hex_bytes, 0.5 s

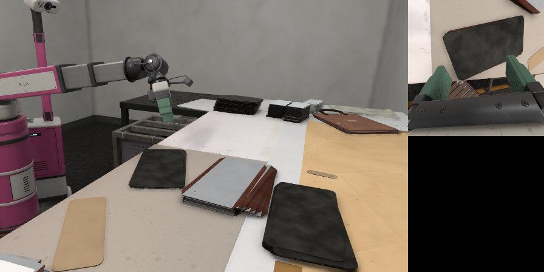R -118 241 1009, 27 85 -46, 1 -48 -88, 94. Camera 377, 1 29 96, 100 -4 0

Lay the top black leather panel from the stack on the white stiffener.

done
